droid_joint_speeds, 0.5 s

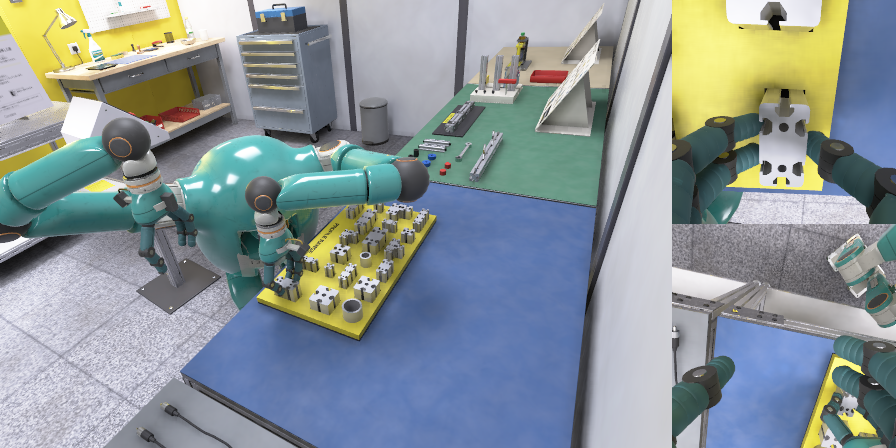R joints 157 89 -74 122 -48 108 112, 357 -218 211, 0 1 -100, -79 62 0, 67, tips 0 -43 146, 12 41 147, -12 41 147. L joints 133 41 -69 116 -75 95 52, 374 -21 53, 0 1 -100, 59 -81 -1, 25, tips 0 21 145, 12 -21 147, -12 -21 147. Torso joints 256. Base. Camera 1081 -128 655, -79 27 -55, 39 91 -11

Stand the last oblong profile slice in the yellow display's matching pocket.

[0.00, 0.00, 0.00, 0.00, 0.00, 0.00, 0.00, 0.46, 0.000, 0.000, 0.000, 0.000, 0.000, 0.000, 0.000, 0.000, 0.000, -0.02, -0.01, -0.02, 0.01, -0.03, -0.02, 0.01, 0.91, 0.000, 0.026, 0.011, 0.000, -0.017, 0.007, 0.000, -0.020, 0.007, 0.000, 0.000, 0.000, 0.000]
